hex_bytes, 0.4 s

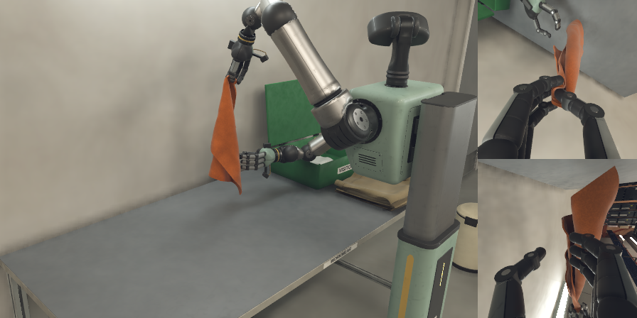R 22 650 1810, -90 -3 -44, 44 0 -90, 38, tips 0 -28 145, 23 27 147, 0 28 146, -23 27 147. L -15 305 1727, -28 93 26, -34 16 -93, 1, tips 0 4 142, 23 0 143, 0 -14 148, -23 -2 144. Base. Camera 814, 1 34 94, 100 -2 0

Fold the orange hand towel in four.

7B17FA8107DA908811AF28008008008008008008008008008008008007FD7FE805800800800FFF800800800800800800800800800800800800800800800
